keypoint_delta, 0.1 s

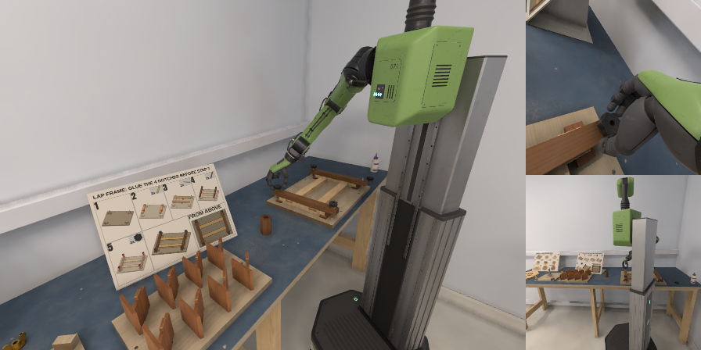R 59 479 1050, -2 100 0, -100 -2 1, 43, tips 15 18 124, 24 76 125, 6 76 125, -10 40 66. Base. Camera 567, -1 37 93, 100 3 0

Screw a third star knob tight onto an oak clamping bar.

R500500500494500500506500500t500504500i499496500m500496500r500500500 B500500500
